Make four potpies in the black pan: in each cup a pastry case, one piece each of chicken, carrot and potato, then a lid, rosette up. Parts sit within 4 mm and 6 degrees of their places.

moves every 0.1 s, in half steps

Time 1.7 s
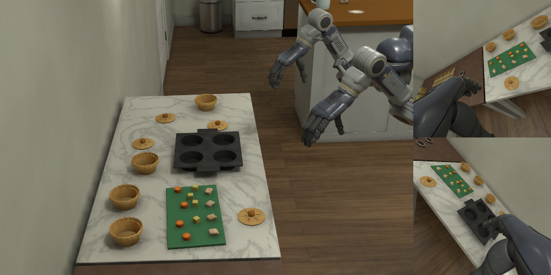C531 R568694671500600500406500466096t515488623i521606624m504606625r487607622l472604602e632703704 L576689567500600500594500534096t515512623i521394624m504394625r487393622l472396602e649688605

R504498498 L504498498
Lt500501499i500498499
Lt500508497i500491496m500495498r500498499
Lt499515492i500484491m500490494r500492495l499495497
L502500500t501520487i500479485m500481487r500483489l499489492
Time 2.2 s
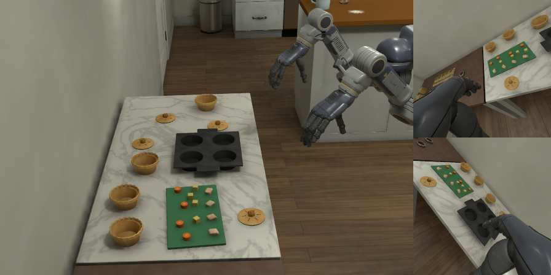C531 R568694671500600500406500466096t515488623i521606624m504606625r487607622l472604602e632703704 L576689567500600500594500534096t515519620i521388622m504389623r487391620l472395602e649688605

Lt501517487i500483488m500481486r500481487l498482484
Lt499509492i500490490m500487490r500488491l499487487
Lt500503496i500495494m500494494r500493494
Lt500501498r500496496l499495494
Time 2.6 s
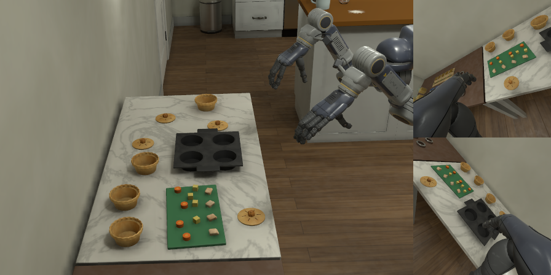C531 R568694671500600500406500466096t515488623i521606624m504606625r487607622l472604602e632703704 L576689567500600500594500534096t515535608i521371608m504371609r487373608l470378587e649688605

Lt500501498m500499499l500498497
Rt500499499i500502499 Lr500498498l500498498
Rt500492497i500509496m500505498r500503499 Ll500499499
Rt499485492i500515491m500514492r500509495l499505497 Ll500499500
